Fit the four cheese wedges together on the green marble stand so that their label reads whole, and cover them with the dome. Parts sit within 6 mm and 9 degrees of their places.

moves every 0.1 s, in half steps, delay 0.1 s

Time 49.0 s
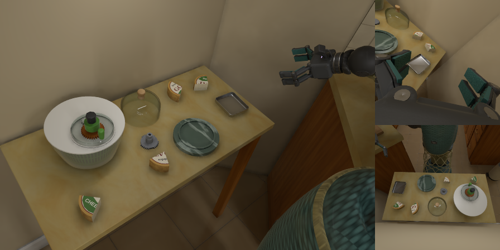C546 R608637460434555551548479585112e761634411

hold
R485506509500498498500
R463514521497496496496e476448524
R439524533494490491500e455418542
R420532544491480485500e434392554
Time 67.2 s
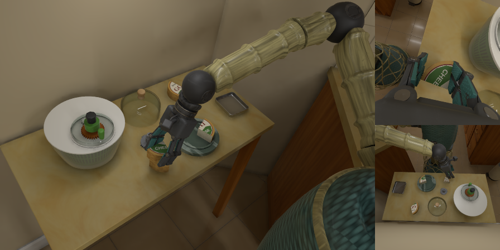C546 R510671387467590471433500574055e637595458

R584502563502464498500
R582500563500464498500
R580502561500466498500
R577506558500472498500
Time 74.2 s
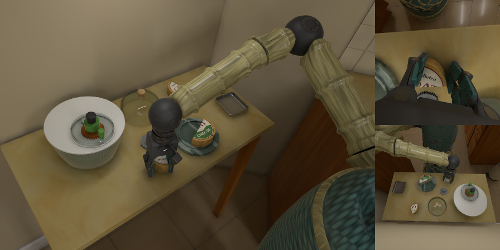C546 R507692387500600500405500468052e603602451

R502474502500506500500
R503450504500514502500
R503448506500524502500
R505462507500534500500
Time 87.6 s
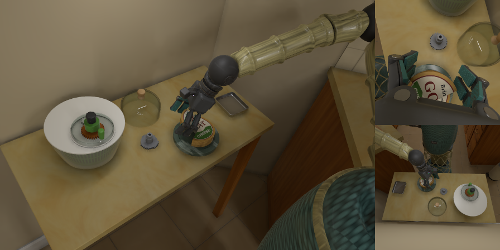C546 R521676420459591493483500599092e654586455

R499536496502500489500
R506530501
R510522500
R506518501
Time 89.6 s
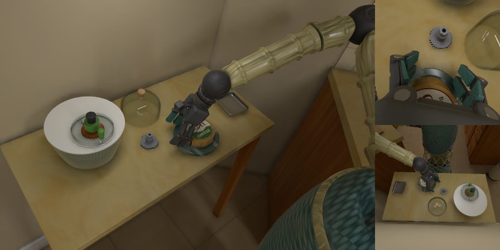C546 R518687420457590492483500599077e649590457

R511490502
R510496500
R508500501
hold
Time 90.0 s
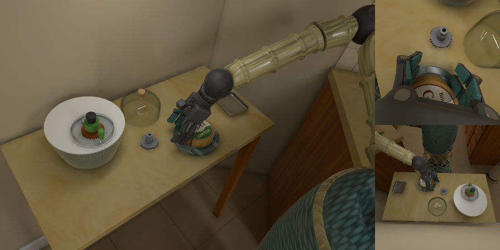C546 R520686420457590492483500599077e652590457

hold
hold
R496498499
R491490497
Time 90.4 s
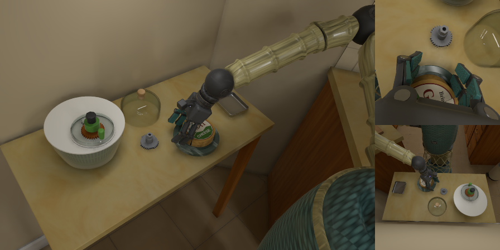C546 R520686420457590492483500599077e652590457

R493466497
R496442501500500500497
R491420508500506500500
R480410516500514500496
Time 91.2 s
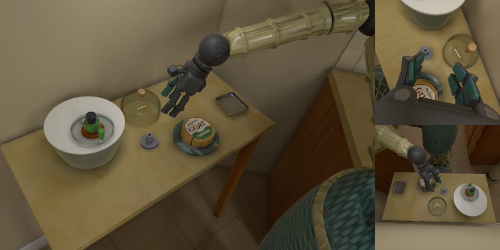C546 R506659431456590499499501600067e647579451

R420496567502520500500
R426502564500518502500
R438508553500512502500
R454512540502508502500
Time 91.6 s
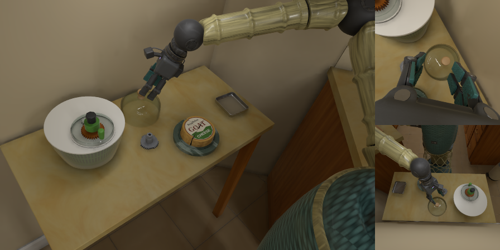C546 R491659444457590504511501599063e633581451

R473510521
R491504506
R500502502
hold
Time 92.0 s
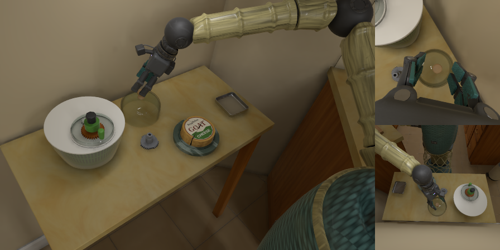C546 R487661447456590506513500599063e629582450

hold
hold
R517506481499496496497
R534512462498490490494
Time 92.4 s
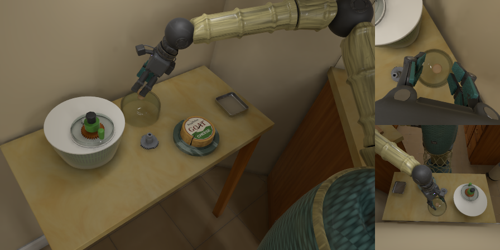C546 R488661446457590505512500599060e630582451

R546516447499484482500
R549520443500480478496
R549524441500476476500
R551526442500476474497
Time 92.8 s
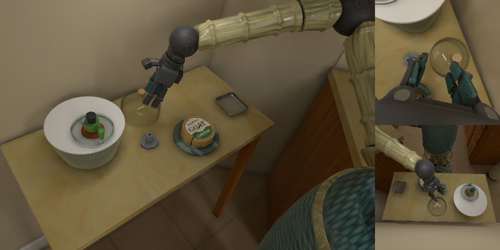C546 R499666434471596500497499600053e632581450

R551530444501476473500
R549532445501476473496
R548538447503476473500
R542544452504476475500
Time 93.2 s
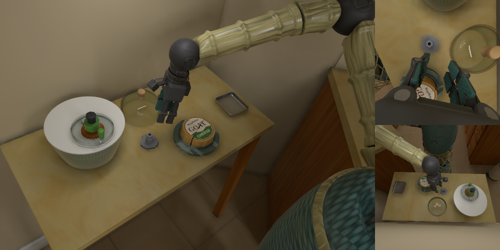C546 R510673422489599498479500598045e628580449

R530546464503482481500
R519544479502488487500
R510528490501494494500
R503512495502498498500
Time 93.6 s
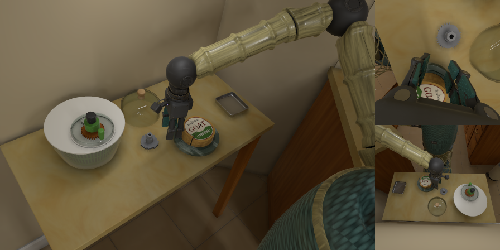C546 R515682417499600500470500595045e624581449

hold
hold
hold
hold
R511506492500488500500
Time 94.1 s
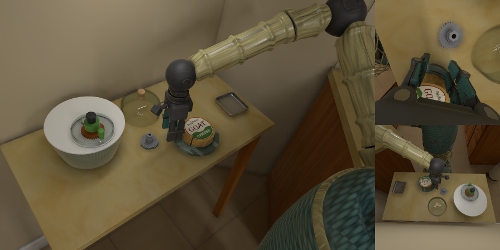C546 R515682417500600500469500595045e623581448

R522512484500478500500
R523514482500474500500
R520512486500474498500
R513512494500484498500
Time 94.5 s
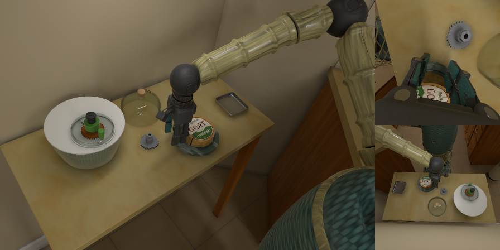C546 R519684413500600500454500589045e626583450

R509510503
R505506505
R503504506
R503504504
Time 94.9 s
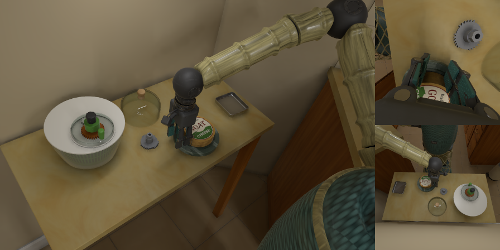C546 R521686414500600500450500587045e626584451

R503506504
hold
R500502502
hold
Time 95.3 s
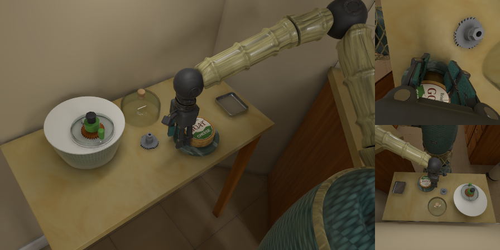C546 R521687414500600500451500587045e627584451

hold
R493496497
R489488494
R491468495
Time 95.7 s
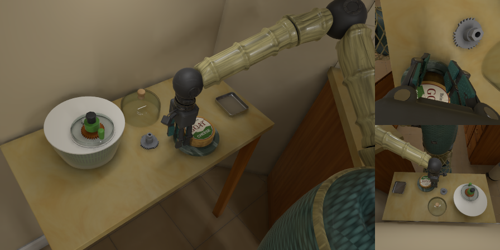C546 R520686414500600500451500587045e626584451

R496446499498502502500
R496430503497510507500
R490426510494518511505
R479426520493524515500
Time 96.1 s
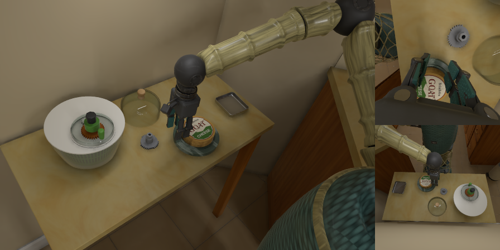C546 R519672415495600498457500590045e632579449

R471436531493526517508
R460450541493528519500
R452464549495528519500
R448478554497526519503
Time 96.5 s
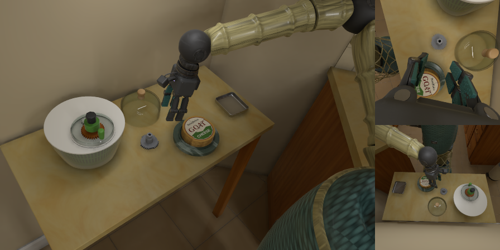C546 R510660424481598495477500597053e636578449

R445490556497526521506
R445496556497528521500
R445500556499528520500
R445502556501528520500
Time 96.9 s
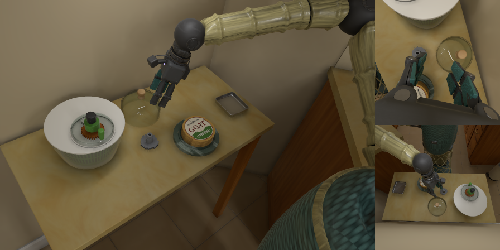C546 R498659436466594499498500600059e635580450

R447504556501526520500
R456508550502518514500
R466512538503512508503
R479508520
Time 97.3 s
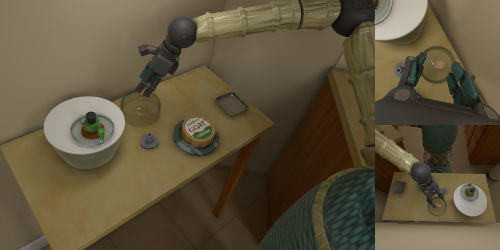C546 R488660447457590505513500599062e630582450

R491504506
R498500502500500502500
hold
hold
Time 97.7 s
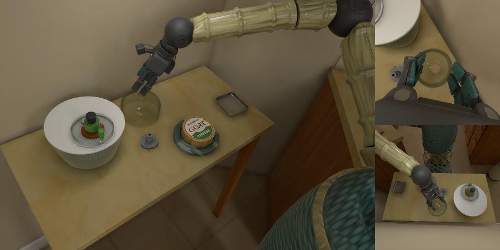C546 R487661448457590506513500599062e629582451

hold
R500524500500500500495
R500548500500500500478
R498552500
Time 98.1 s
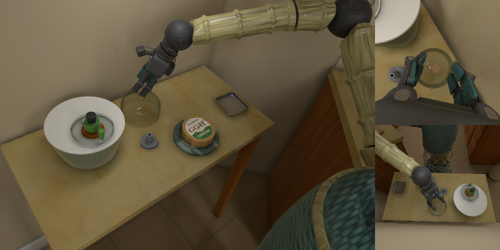C546 R487666448457590506513500599042e628584451

R498540500
R502522498
hold
hold
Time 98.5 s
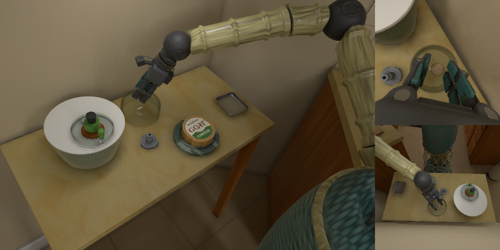C546 R487671448457590506513500599040e628586452

R500500500500500500477
hold
hold
hold
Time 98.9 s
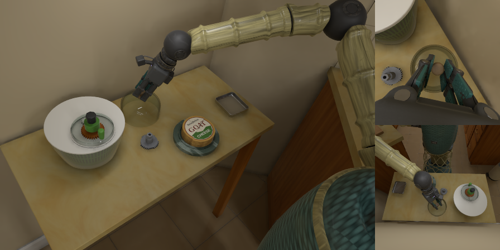C546 R487671448456590506513500599025e628586452

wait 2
R500476498500500500490
R505446495
R524424488500502500500
R545422476
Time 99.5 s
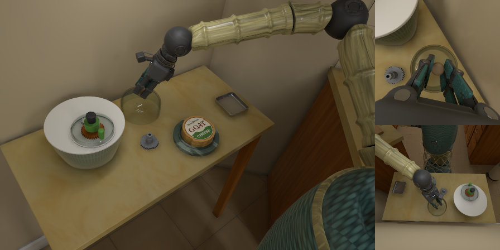C546 R488664448457590506514500599025e632582451

R565440466500502500500
R580462460
R590480456500502500500
R591492454500504498500
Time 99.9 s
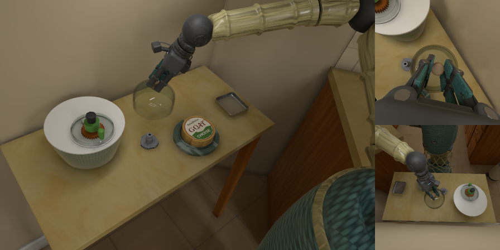C546 R503652440456590507515500599025e648574448

R591498454
R591502454498502498500
R592504456
R586504459500502498500
